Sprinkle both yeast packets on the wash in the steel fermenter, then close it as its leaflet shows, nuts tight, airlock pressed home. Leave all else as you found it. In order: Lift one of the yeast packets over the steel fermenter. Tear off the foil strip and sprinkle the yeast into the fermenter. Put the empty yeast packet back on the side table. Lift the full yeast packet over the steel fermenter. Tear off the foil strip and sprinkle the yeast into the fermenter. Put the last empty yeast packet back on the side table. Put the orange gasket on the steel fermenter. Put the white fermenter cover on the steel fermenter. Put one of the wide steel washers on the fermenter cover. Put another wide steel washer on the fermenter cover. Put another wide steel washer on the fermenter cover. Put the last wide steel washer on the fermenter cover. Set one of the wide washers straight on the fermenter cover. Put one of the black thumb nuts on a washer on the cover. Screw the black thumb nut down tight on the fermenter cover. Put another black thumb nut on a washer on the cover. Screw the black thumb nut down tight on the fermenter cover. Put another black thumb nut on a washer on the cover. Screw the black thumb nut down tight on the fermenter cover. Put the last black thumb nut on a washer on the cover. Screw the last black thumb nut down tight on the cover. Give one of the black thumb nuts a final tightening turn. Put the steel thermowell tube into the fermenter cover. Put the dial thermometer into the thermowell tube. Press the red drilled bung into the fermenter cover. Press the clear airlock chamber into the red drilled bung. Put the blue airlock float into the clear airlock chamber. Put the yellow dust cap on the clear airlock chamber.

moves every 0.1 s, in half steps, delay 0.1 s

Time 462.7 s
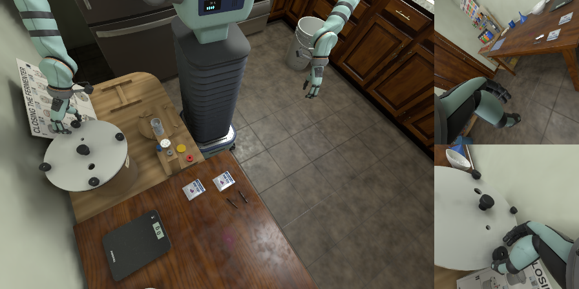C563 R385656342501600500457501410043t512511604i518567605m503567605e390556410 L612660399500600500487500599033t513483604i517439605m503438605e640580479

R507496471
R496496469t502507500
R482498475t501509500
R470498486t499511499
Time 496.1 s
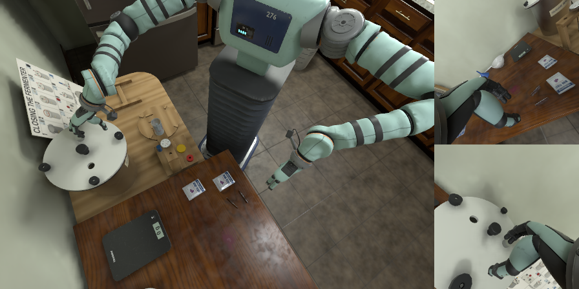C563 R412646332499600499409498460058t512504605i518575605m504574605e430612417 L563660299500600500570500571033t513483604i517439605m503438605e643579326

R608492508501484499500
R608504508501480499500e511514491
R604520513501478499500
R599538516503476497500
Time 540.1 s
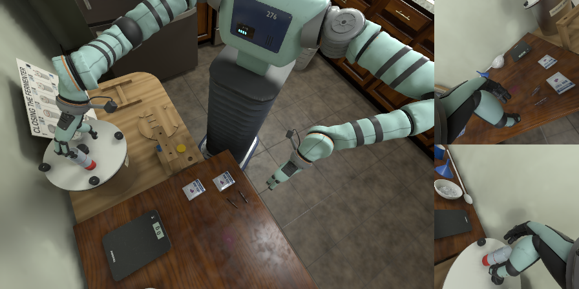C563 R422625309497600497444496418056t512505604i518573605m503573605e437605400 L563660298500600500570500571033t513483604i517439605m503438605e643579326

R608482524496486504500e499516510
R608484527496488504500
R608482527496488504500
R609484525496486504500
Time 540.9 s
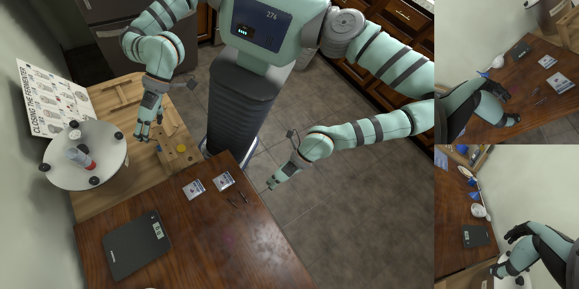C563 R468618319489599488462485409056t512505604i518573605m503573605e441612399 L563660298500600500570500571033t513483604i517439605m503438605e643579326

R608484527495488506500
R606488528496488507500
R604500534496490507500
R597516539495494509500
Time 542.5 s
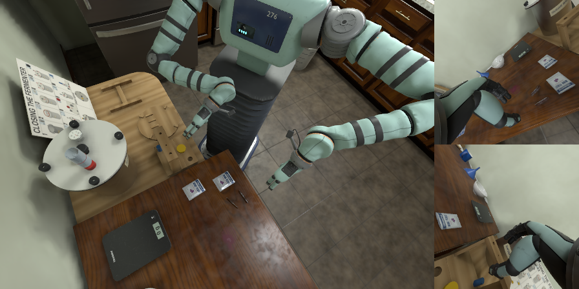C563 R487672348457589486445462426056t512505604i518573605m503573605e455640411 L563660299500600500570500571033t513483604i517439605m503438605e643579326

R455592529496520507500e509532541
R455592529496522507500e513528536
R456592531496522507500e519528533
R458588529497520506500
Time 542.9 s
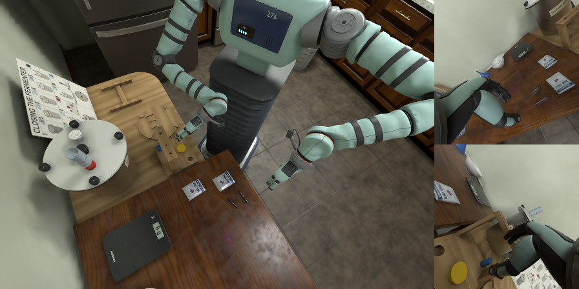C563 R478691354451587490437457435056t512505604i518573605m503573605e457645418 L563660298500600500570500571033t513483604i517439605m503438605e643580326

R462580528497518506500
R466568523496516504500
R474550517497512503500
R484532512499508501500
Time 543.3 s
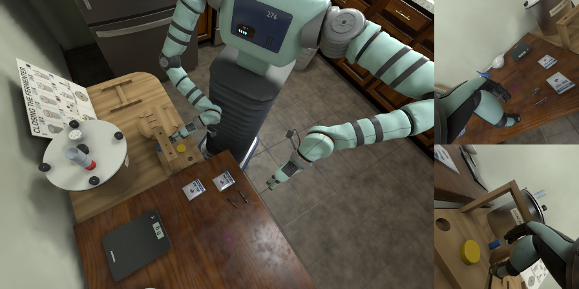C563 R470708359446584495431453445056t512505604i518573605m503573605e462650422 L563660298500600500570500571033t513483604i517439605m503438605e643579326

R493514507
R497502503500502500500
hold
hold
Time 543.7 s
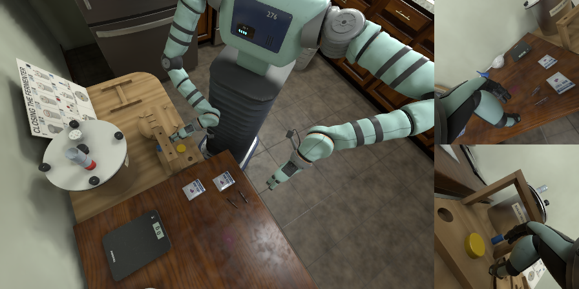C563 R469711360446584497430452447056t512505604i518573605m503573605e464651422 L563660298500600500570500571033t513483604i517439605m503438605e643579326

R500496503
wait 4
R499498501
hold
R499498501
hold
hold
R486500495t500504500i500497500m500497500
R471502487t500505500i500498500m500499500
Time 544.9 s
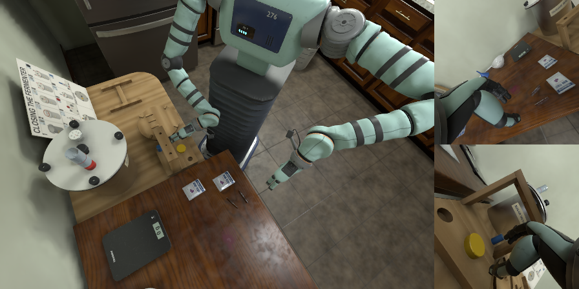C563 R468711360446584497430452447056t512505604i518573605m503573605e464651422 L563660298500600500570500571033t513483604i517439605m503438605e643579326

R468502485t501511500i500494500m500497500
R471502485t500503500i500498500m500499500
R471500485t500499500m500498500
R471500485
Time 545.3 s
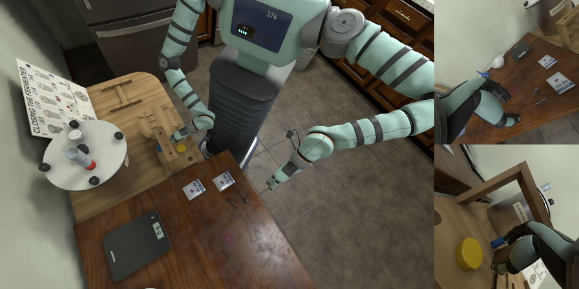C563 R462712356446584497430452447045t513513604i518569605m503571605e461648420 L563660298500600500570500571033t513483604i517439605m503438605e643579326

R472500483
R472500483e492484479
R472500483
R472502486
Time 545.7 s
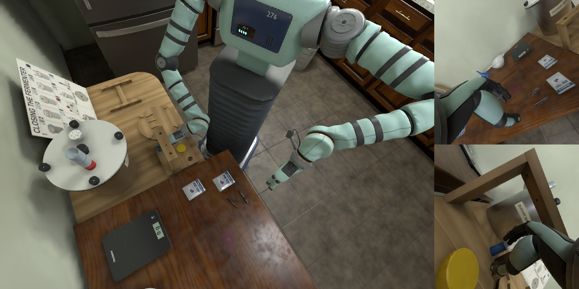C563 R456713352446584497430452447047t513510604i518569605m503570606e460646416 L563660298500600500570500571033t513483604i517439605m503438605e643579326

R474502493
R477502501
R482504505
R483504507
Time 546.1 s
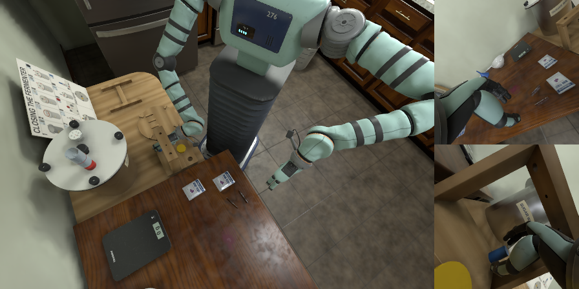C563 R450714350446584497430452447048t513509604i518569605m503570606e458644414 L563660298500600500570500571033t513483604i517439605m503438605e643579326

hold
R497498503
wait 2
Rt500505500i500495500m500495500
hold
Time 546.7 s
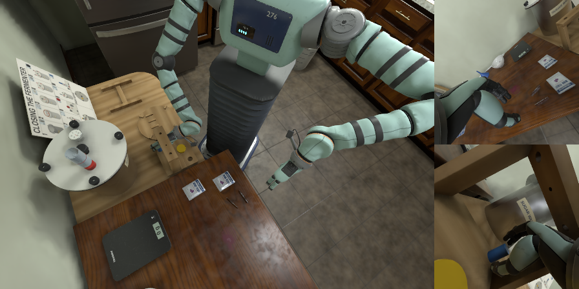C563 R448715350446584497430452447048t513509604i518569605m503570606e457643415 L563660298500600500570500571033t513483604i517439605m503438605e643579326

Rt500505500i500495500m500495500
Rt500504500i500495500m500494500
Rt500504500i500495500m500494500
Ri500495500m500494500
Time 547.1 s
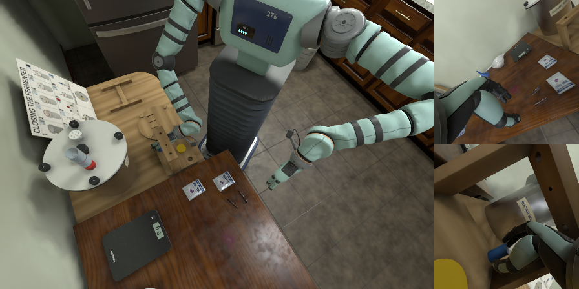C563 R448715350446584497430452447036t513515604i518564605m504564606e457643415 L563660298500600500570500571033t513483604i517439605m503438605e643579326

Rt500504500i500495500m500494500
Rt500504500i500495500m500494500
Rt500504500i500495500m500494500
Rt500504500i500495500m500494500
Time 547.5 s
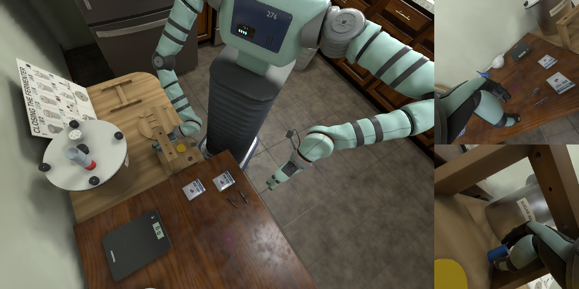C563 R448715350446584497430452447025t513519604i518557605m504556606e457643415 L563660298500600500570500571033t513483604i517439605m503438605e643579326

Rt500504500i500495500m500494500
Rt500502500i500495500m500494499
Rt500501500i500499500m500498499
Rt500506499i500497499m500498499
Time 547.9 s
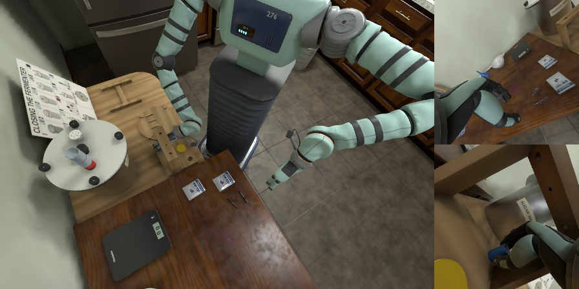C563 R448715350446584497430452447018t513521605i518552606m503550606e457643415 L563660298500600500570500571033t513483604i517439605m503438605e643579326

Rt501510497i500496498m500498498
hold
R502494504t500510498i499495499m500496499
R506488505i499494499m500495499
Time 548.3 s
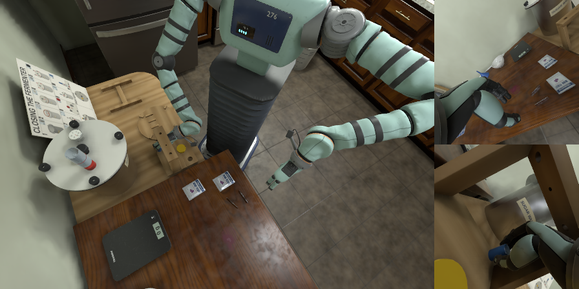C563 R448715350446584497430452447016t513522604i518552605m503551605e457643415 L563660298500600500570500571033t513483604i517439605m503438605e643579326

R518484510t500506499i499496499m500496499
R532488518
R542492522e512514511
R548492522i500496499e515514511
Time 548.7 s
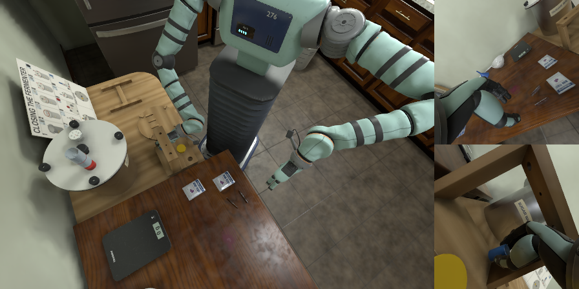C563 R454713353446584497430452447016t513522605i517552605m503550606e458645418 L563660298500600500570500571033t513483604i517439605m503438605e643579326

R548488524e516516515
R545482524
R542470522500496500500
R539448511499486499500t500508498
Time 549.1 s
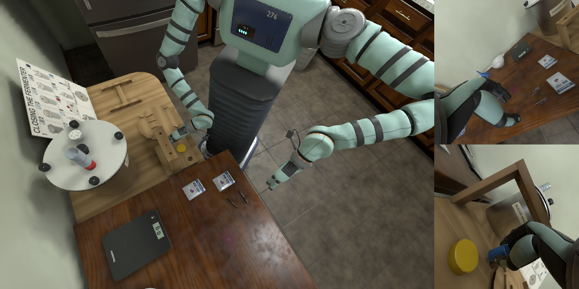C563 R464710358446584496430453447016t513522605i518551605m503550606e460649422 L563660298500600500570500571033t513483604i517439605m503438605e643579326

R538430494500478497500t500509498i500495498e470486503
R541424481501470496500t500510498e464474486
R541418469503466494500e462464477
R535412464503466494500e461454468
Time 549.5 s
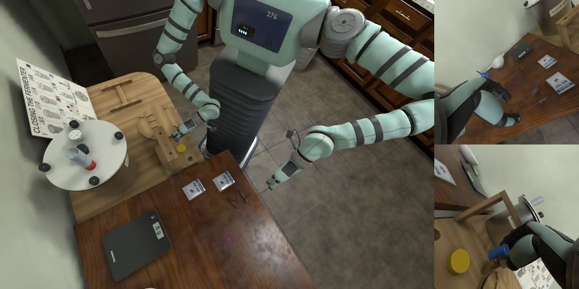C563 R472697356449585488438454436016t513522604i518551605m503550606e455646422 L563660299500600500570500571033t513483604i517439605m503438605e643580326

R519410461501470493500e457446464
R495408458501478493500e451438467
R471410458501486496500e452434473
R448418459501494496500e452432481
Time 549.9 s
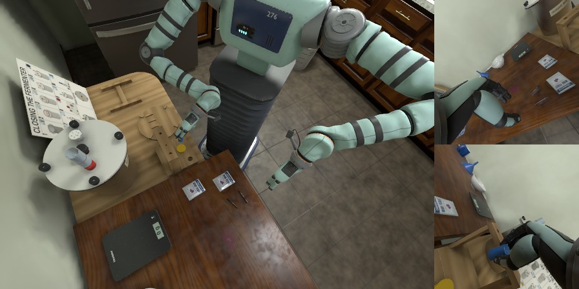C563 R476678346457588479451458423016t513522605i518551605m503550606e446634415 L563660298500600500570500571033t513483604i517439605m503438605e643580326

R434426460501502496500e456434490
R427428461500506497500e460436494
R426430463500506497500t499506498i500497499e466436496
R426432463501506499500e469436499
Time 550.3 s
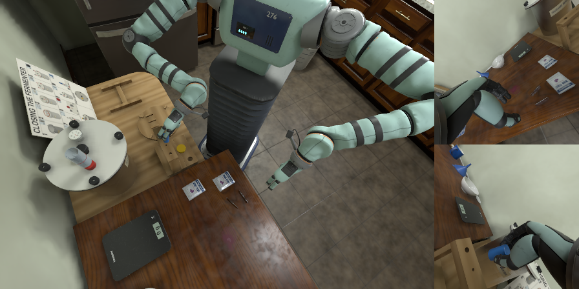C563 R461660336460589480450460423016t513522605i518551605m503550606e434616412 L563660298500600500570500571033t513483604i517439605m503438605e643579326

R426430463501506499500t499507498e473438497
R424432464500506497500e477440498
R424432464500506497500
R426430463500506497500
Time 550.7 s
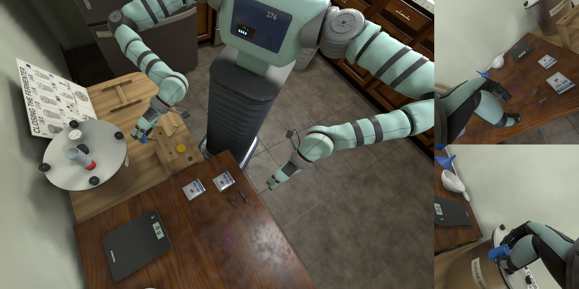C563 R445645327461590483446462425016t512522604i518551605m503550606e429603412 L563660298500600500570500571033t513483604i517439605m503438605e643579326

R426434463501504499500
R424436462503500497500
R421440459501494496500t501509498i499496499m501497499
R418446456503488494500
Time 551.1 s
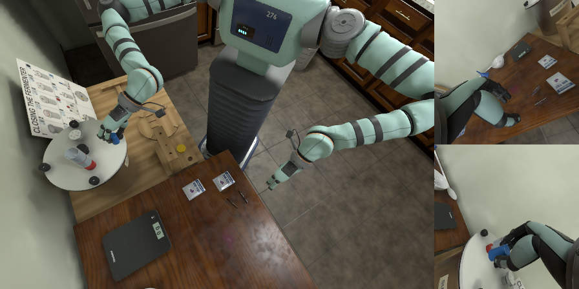C563 R428632318463592485444465425016t512522604i518551605m503550606e427593412 L563660298500600500570500571033t513483604i517439605m503438605e643579326

R421454459503484494500t501510498i499495499e500462492
R429462463503482494500
R443470470503484494500
R461478481501490496500
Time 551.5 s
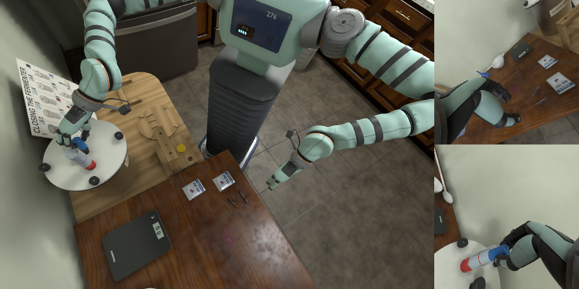C563 R413623310469594484451469419016t513522604i517551605m504550606e427587410 L563660298500600500570500571033t513483604i517439605m503438605e643579326

R477486490499494499500
R491494498
hold
hold
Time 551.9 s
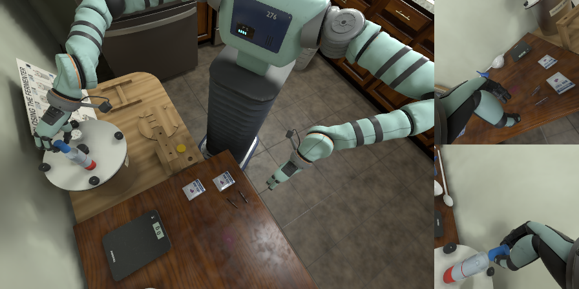C563 R408620306472594483454471416016t513522604i517551605m504550606e428586409 L563660298500600500570500571033t513483604i517439605m503438605e643579326

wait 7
R502498504
hold
hold
hold
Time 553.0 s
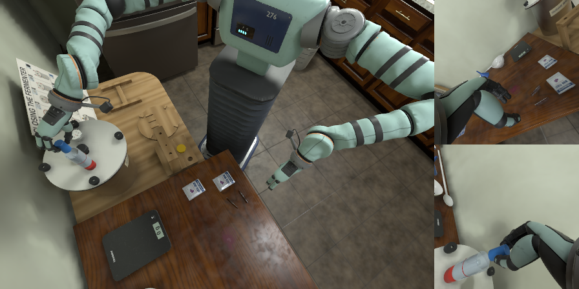C563 R408621307471594483454471416016t513522604i517551605m504550606e428586409 L563660298500600500570500571033t513483604i517439605m503438605e643579326

R501504501504500501500
R501510501509500502500
R501516501509500502500
R501518501509500502500
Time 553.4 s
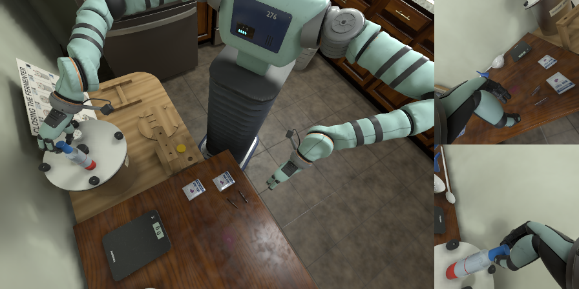C563 R408623307470595486455474415016t513522604i517551605m504550606e428586408 L563660299500600500570500571033t513483604i517439605m503438605e643579326

R501518501506500503500
R500518503
R500518503
R500514503
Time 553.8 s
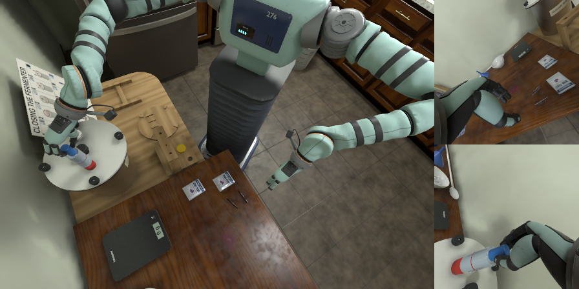C563 R408628306469595490455476414016t513522604i517551605m504550606e430589406 L563660298500600500570500571033t513483604i517439605m503438605e643579326

R500506503
hold
hold
Rt500507499i500496499m500497499
Rt500502500i500499500m500499500
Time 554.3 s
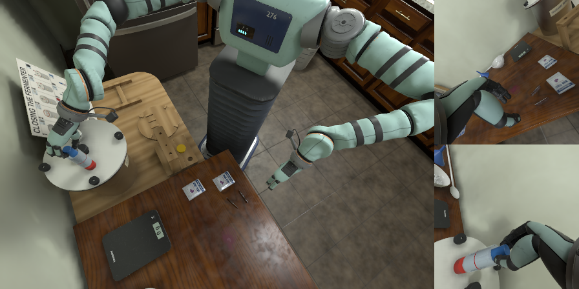C563 R408629306469595490455476414016t513522604i517551605m504550606e430589406 L563660298500600500570500571033t513483604i517439605m503438605e643579326

Rt500499500i500501500m500501500
Ri500501500
Rt500499500i500502500m500502500
Rt500498500i500503500m500503500
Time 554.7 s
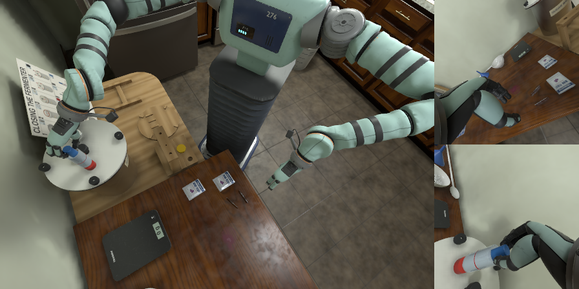C563 R408629306469595490455476414019t513520605i518553606m504551606e430589406 L563660298500600500570500571033t513483604i517439605m503438605e643579326

Rt500495500i500507500m500508500
Rt500496500m500508500
Rt500499500
Rt500501500m500502500
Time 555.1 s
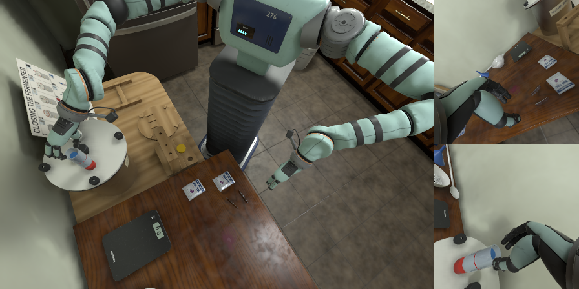C563 R408629306469595490455476414030t512517605i518559606m503560606e430589406 L563660298500600500570500571033t513483604i517439605m503438605e643579326

Rt500502500m500501499
Rm500500499
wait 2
R500480503t500495500i500505500m500505500
R502464504500498500500t500490500i500511500m500510500
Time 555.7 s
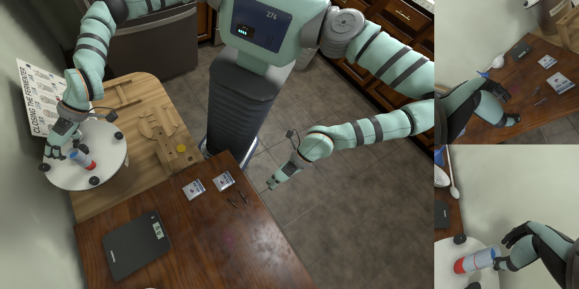C563 R408628306469595490455476414031t512518605i518561606m503561605e430589406 L563660298500600500570500571033t513483604i517439605m503438605e643579326

R513462512501494499500t500485500i500515500m500515500
R529472521501490499500m500511500
R550502534503480497500
R565534545504474496500e480506541
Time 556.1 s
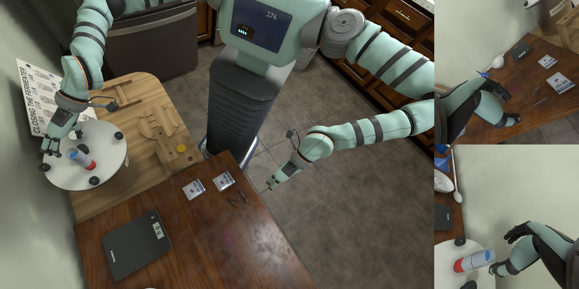C563 R413623309470595488461477411057t512505605i518575606m503574605e428586409 L563660298500600500570500571033t513483604i517439605m503438605e643579326

R571548550504470496500
R575552551504470496500
R578554551505468494500
R576554550505468494500
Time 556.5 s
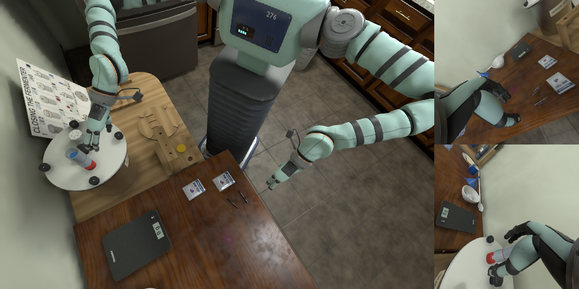C563 R428634319476596485481480404060t512503605i518576606m503575605e424589419 L563660299500600500570500571033t513483604i517439605m503438605e643579326

R576554550505470494500
R578554551505468494500
R576552553504468493500
R576552550504468493500
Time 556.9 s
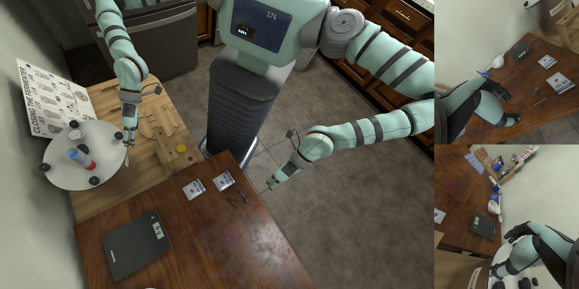C563 R445646330483597484503484401060t512503605i518576606m503575605e422594426 L563660298500600500570500571033t513483604i517439605m503438605e643579326

R576554550504470496500
R575558551505470494500
R568562547505472494500
R563568543507478495500e509536502
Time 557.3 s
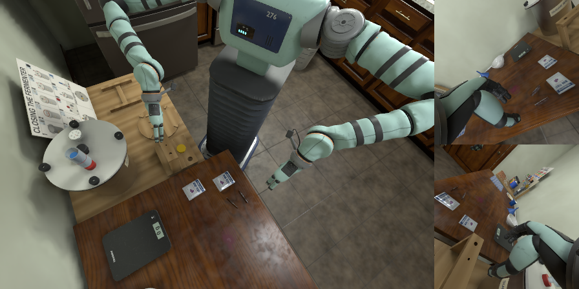C563 R462658340490598484525486404060t512503605i518576606m503575605e422600431 L563660299500600500570500571033t513483604i517439605m503438605e643579326

R553578540508484494500e513540498
R543584536508488494500
R531590531510494495500
R524594527510502495500
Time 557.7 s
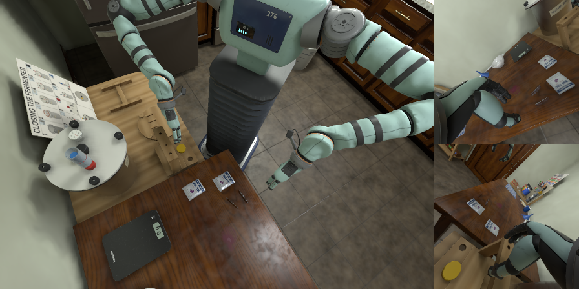C563 R473677349496599489535491407060t512503605i518576606m503575605e424609432 L563660298500600500570500571033t513483604i517439605m503438605e643579326

R514598523510506495500
R510598519510506495500
R507588517508508497500
R505572515507508498500
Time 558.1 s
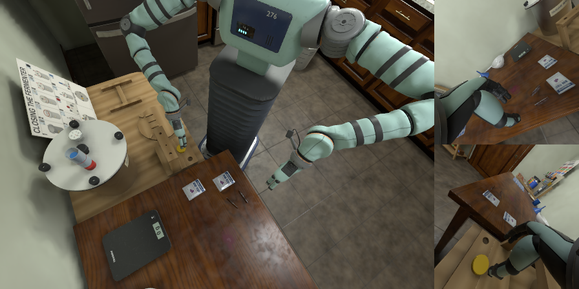C563 R476699353499600497531497405060t512503605i518576606m503575605e430623432 L563660299500600500570500571033t513483604i517439605m503438605e643579326

R503552511506504500500
R502534507503502500500
R502516507501502499500
hold
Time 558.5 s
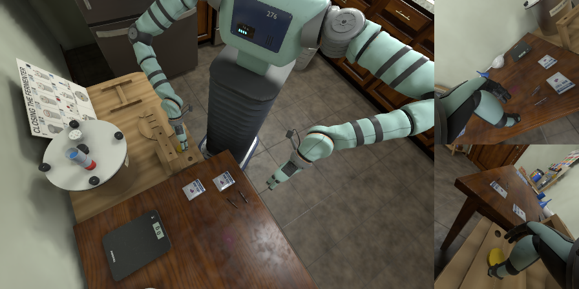C563 R477710355500600500528500404060t512503605i518576606m503575605e435630432 L563660298500600500570500571033t513483604i517439605m503438605e643579326

R499498501
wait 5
R500496500
hold
hold
hold
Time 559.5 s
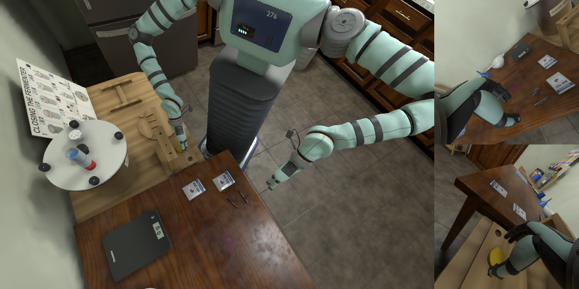C563 R477710355500600500528500404060t512503605i518576606m503575605e435630432 L563660298500600500570500571033t513483604i517439605m503438605e643579326

R493508496
R487518491
R485524489
R487528491
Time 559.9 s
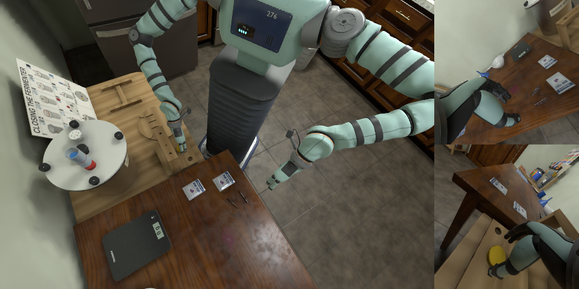C563 R474714353501600500528500404060t512503605i518576606m503575605e436631429 L563660299500600500570500571033t513483604i517439605m503438605e643579326

R491526495
R499520499
R500510503
hold
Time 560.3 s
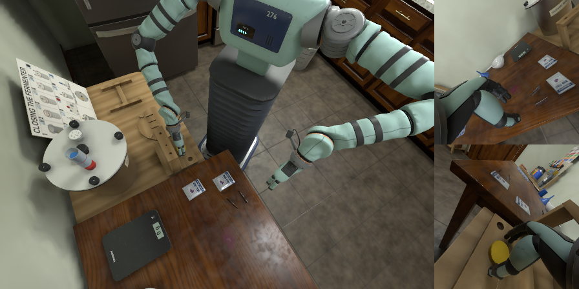C563 R473719352500600500528500404060t512503605i518576606m503575605e438633428 L563660298500600500570500571033t513483604i517439605m503438605e643579326

hold
hold
Rt500504500i500497500m500495500
hold
Ri500497500m500495500
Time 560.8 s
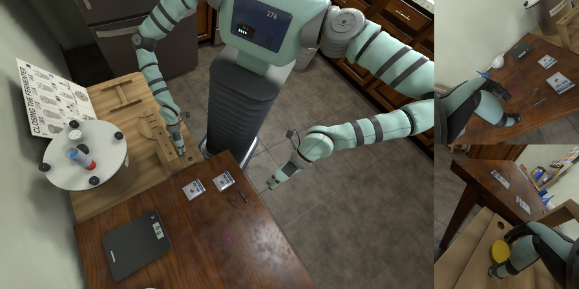C563 R473719352500600500528500404057t513504605i518574606m503573605e438633428 L563660298500600500570500571033t513483604i517439605m503438605e643579326

Rt500503500i500496500m500495500
Rt500503500m500495500
Rt500503500i500496500m500495500
Rt500503500i500496500m500495500
